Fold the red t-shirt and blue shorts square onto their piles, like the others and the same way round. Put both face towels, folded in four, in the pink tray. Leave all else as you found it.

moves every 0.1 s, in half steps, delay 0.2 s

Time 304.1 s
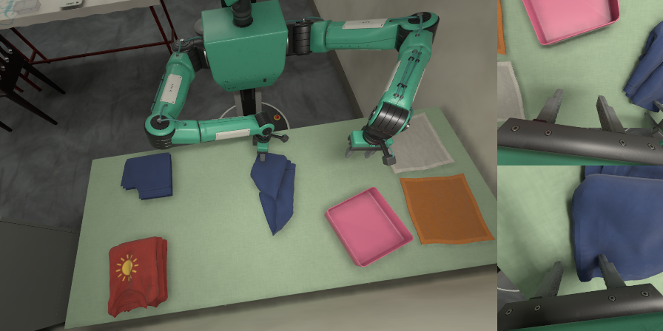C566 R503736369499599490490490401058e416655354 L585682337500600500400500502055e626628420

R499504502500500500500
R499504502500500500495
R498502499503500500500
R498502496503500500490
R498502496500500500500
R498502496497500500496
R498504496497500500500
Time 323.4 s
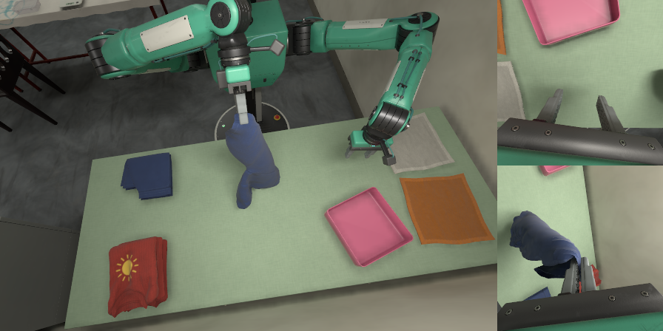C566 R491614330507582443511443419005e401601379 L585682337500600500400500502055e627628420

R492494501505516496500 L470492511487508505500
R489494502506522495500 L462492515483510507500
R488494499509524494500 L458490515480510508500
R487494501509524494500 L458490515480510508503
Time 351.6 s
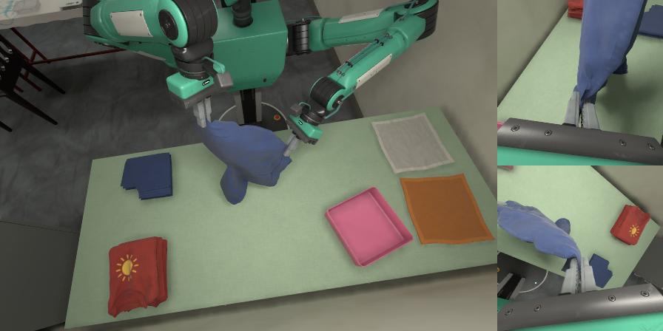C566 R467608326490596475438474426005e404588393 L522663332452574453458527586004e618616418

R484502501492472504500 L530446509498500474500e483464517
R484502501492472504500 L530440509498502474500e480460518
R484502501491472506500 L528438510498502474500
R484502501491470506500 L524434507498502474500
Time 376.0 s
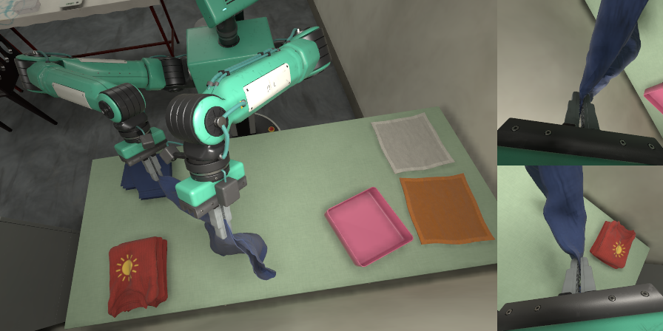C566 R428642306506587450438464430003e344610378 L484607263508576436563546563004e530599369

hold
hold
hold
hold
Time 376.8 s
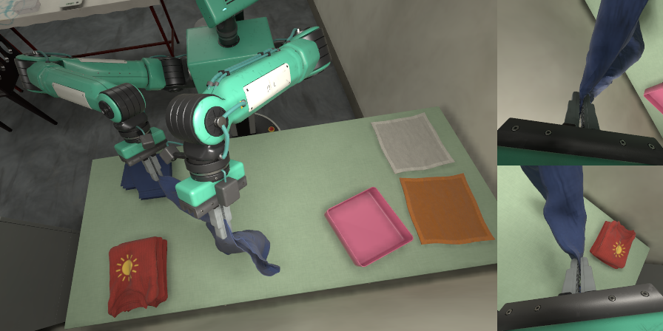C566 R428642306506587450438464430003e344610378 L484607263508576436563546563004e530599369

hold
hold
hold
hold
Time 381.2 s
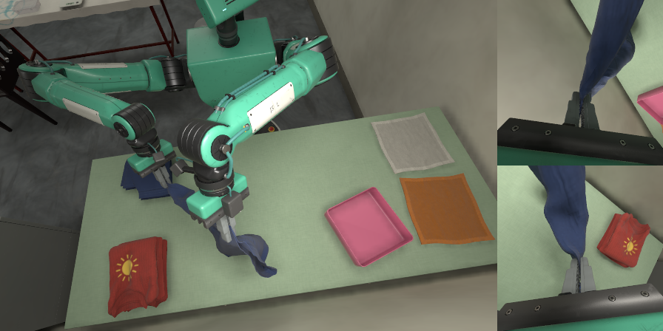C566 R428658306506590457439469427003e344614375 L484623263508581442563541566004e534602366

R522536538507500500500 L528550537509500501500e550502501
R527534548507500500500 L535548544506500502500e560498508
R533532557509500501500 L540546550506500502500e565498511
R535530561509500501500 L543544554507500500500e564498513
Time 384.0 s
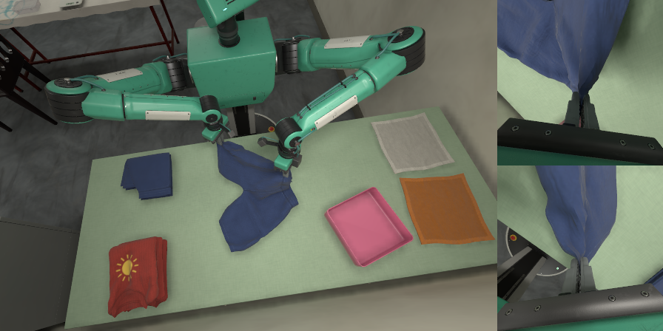C566 R459704370501600500448500415003e375611352 L525698329503598479552517584004e598614384

R512484538509488501500 L530520565508490503500e534514531
R510480534509490501500 L527516566506490502500e533512533
R508480527507492500500 L521512557504492501500e528512527
R505484521506494499500 L516506540504494501500e518508520
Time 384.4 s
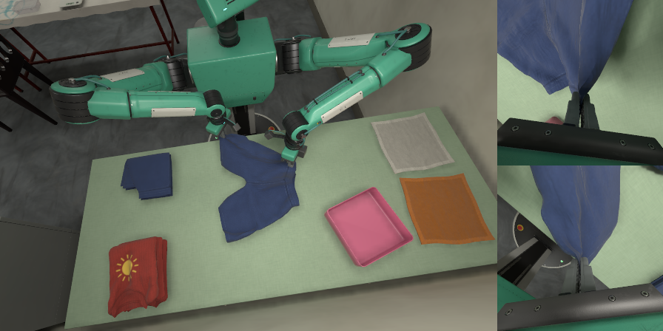C566 R461702377499600505454504411003e380610351 L531704341502599484546513588004e605616390

R502490511 L507502522
R499496504 L501500508
hold
hold
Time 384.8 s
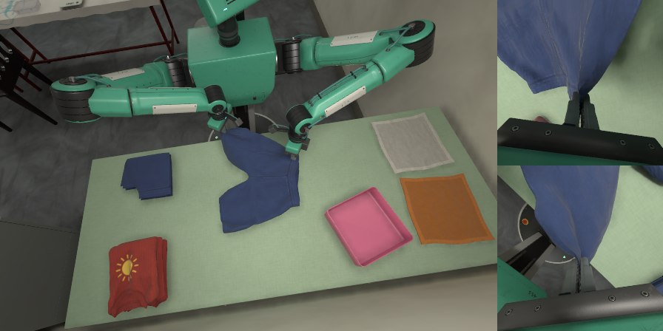C566 R462699381499600508457507410003e381609351 L534705349502599486543512589004e610618395

hold
hold
L497498500
R496500502 L497498498
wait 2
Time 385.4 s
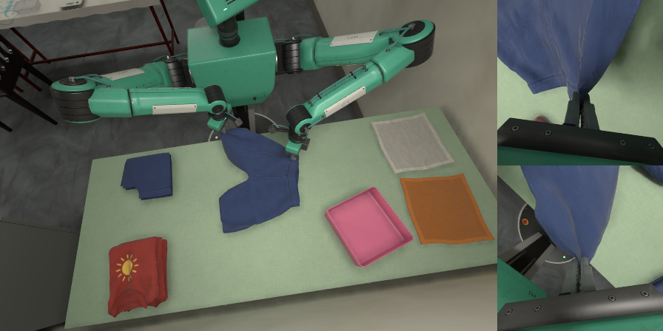C566 R462699381499600508457507410003e381610351 L534705348502599486543512589004e610618395

hold
hold
R498490489501496498500 L499498502503496500500
R497480473501492498500 L500498500506494502500
R492470455502488497500 L498498496509490501500
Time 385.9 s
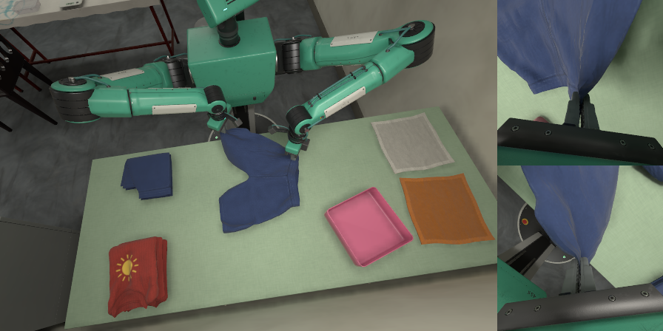C566 R462699381499600509457507410003e380610351 L534705348502599486543511590004e610618395

R493466444501486496500e458518507 L499498494510488502500
R493466437501486496500e461518507 L497498493510488502500
R495470433501484496500e469520503 L499498492510486502500
R495478433502484497500 L498498489510486502500
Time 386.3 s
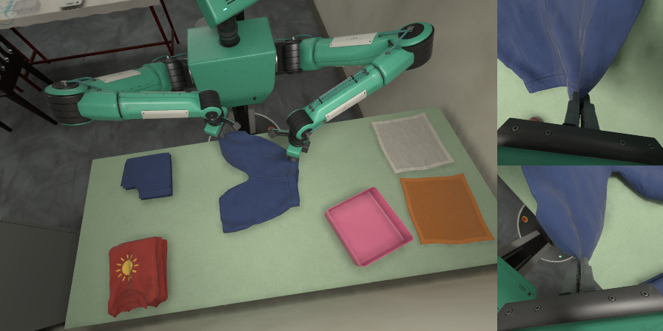C566 R461693370501600510466509407003e373613352 L534705347501600493536506593004e609618393

R497484432502484497500 L499498487512486501500
R497490432504484498500 L500500483512488501500
R498494430506484499500 L499502480511488498500
R498496430507484497500e503524485 L500502478510488497500
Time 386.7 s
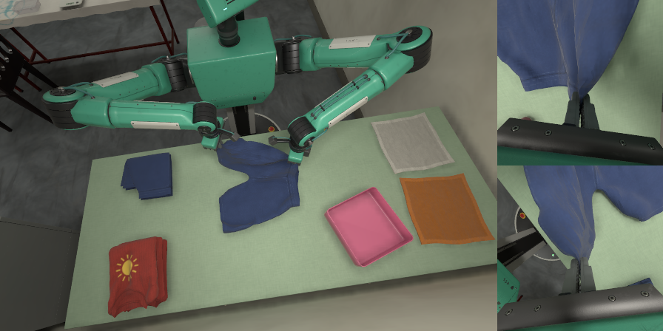C566 R460689354502599512478513403003e367619351 L534705344500600503525497597004e607619390

R498496430507484497500e509522484 L500504478510486497500
R498494430506484499500e513522482 L499504477508486499500
R499496431507484500500e518520481 L500506476508488499500
R499500431508486499500e522520479 L501506474511488498500
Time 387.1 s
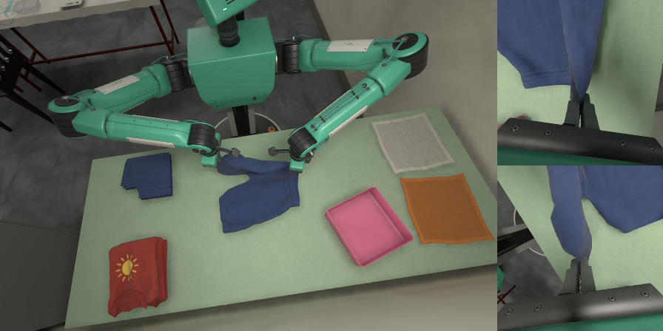C566 R460689340502598518488518402003e367623349 L534707339501600509517491598004e604619386

R500504434508488499500 L501508474513488499500
R499512436510488500500 L498508474513490499500
R500522437509488501500 L500512476513492499500
R500532437509488501500 L501514474513492499500e475512470
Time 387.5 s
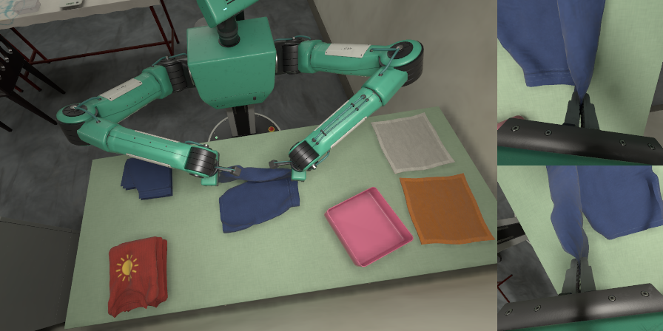C566 R460689326500597524498524403003e371627345 L534708333501598518508482598004e600621381

R501538440510488500500 L501518474513492499500
R501542442512490501500 L500518473511490498500
R502546445510490500500 L500520473513490499500e484538467
R502548448509490501500 L501522474513492499500e491554467
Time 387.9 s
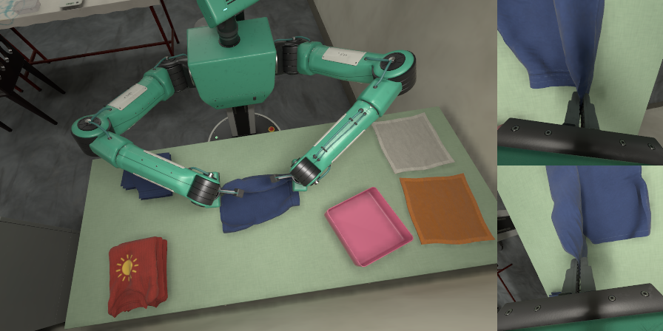C566 R460696312498595532507532405003e378634339 L534712327500596527502473596004e596624375

R501546450509490501500 L502524477513494499500
R503546453509492501500 L502524477512494501500
R504548456509492501500e557536479 L500524478512494501500
R504554459509494501500 L500530478512494501500
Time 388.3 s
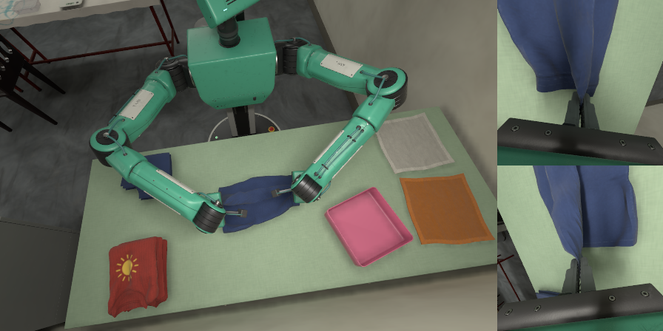C566 R460706301494592539513539409003e387642334 L535717322499593536497464593004e593633368

R506556460509494501500 L500532478512496501500
R505560462509494501500 L500536478512496501500
R505558465509494501500 L499534480512496501500
R504550473506494502500 L500528486510496500500
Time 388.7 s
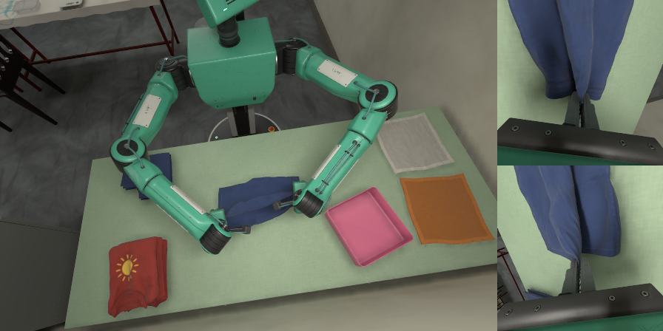C566 R462718291492589545516546413003e397651330 L535724317497590544494456589004e589639363

R504536483503496502500 L500520490506496499500
R502518494502498501500 L500510497503498500500
L500502500
hold
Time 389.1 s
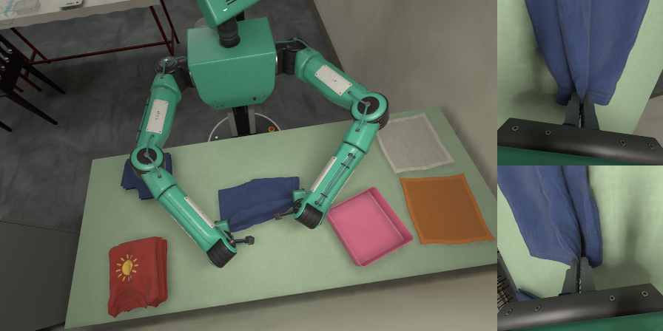C566 R463728286489586549518550416003e408660328 L535729313495587550491450586004e585646359

hold
L499498502
hold
R499500502502500501500 L499500502504500501500e489504495
R500504500506500502500 L498504499509500501500
R502508497509500501500 L497506498513500502500
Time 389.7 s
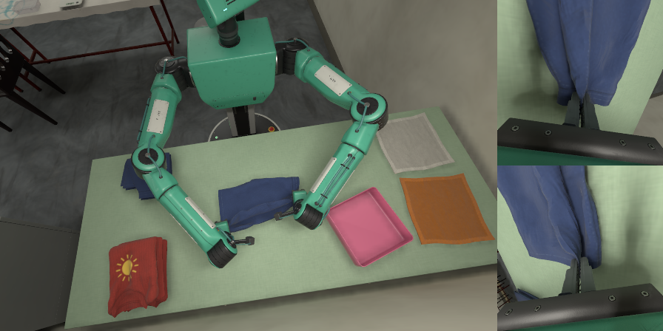C566 R463728286489586549519550416003e408660328 L535730313495586550491450586004e584647358

R502510497509500501514 L497508498513500502514
R503508500506500502500 L497504498509500501500
L497500500504500501500
hold
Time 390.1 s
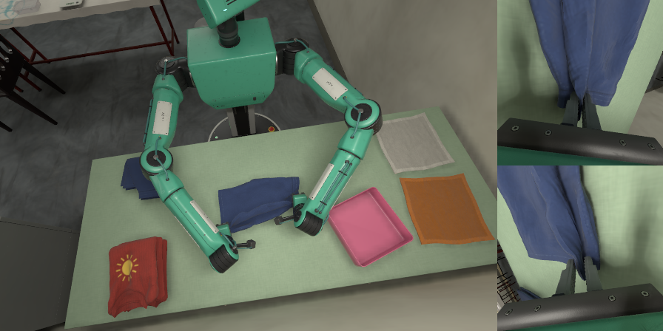C566 R463731285488583554518555419017e413664328 L535731312494582558492442581017e581650356

hold
hold
hold
hold
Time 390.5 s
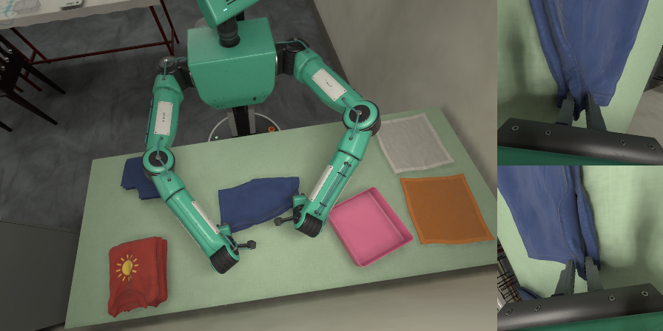C566 R463731285488583555518556419017e414664328 L535731312494581559492441580018e580651355

hold
hold
R498496503
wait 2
R500494500500500500503 L500496500500500500503
R504480491 L501482488
R505462482500500500505 L502464477500500500504
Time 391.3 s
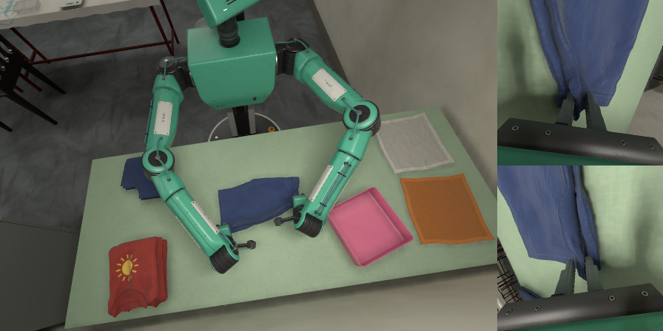C566 R463731285488583555518556419017e414664328 L535731312494581558492441581018e580651355

R504446481499506502500 L502448477498498499500e482482495
R499440487497514505506 L501440484497496498506e488474499
R496440499496524509500 L497436493494492498500e500466507
R489444509495530511505 L496440502494490498506
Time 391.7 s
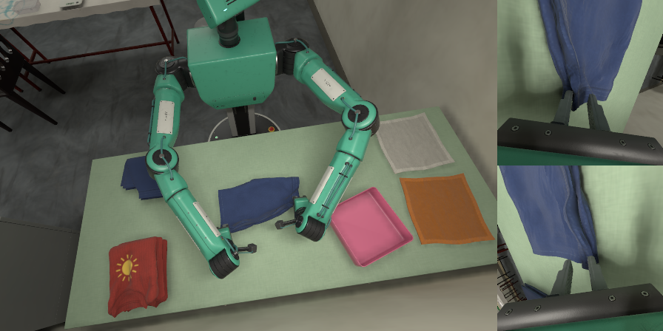C566 R464724281488583555516556419025e418662328 L535725308494581558492441581025e578649355

R485450514494532513500 L494446505492488497500
R482454515494532513506 L493452507492488497505
R484462513496532512500 L493460507493488500500
R482468512496532512503 L493466507494488498503e508480510
